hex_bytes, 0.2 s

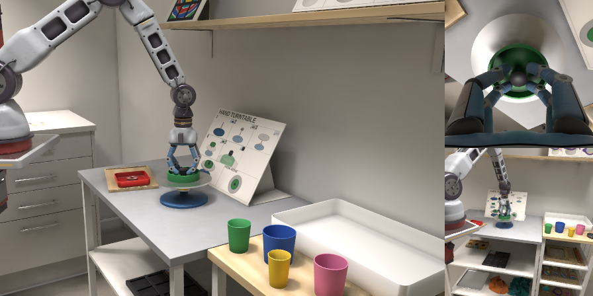R -126 413 1390, 0 100 0, 99 0 -10, 25, tips 19 -20 146, 18 21 146, -18 20 146, -18 -20 147. Base. Camera 523, 0 24 97, 100 -1 0

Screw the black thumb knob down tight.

8027FF7FF7FE809298CBE800800800800800800800800800800800800800800800
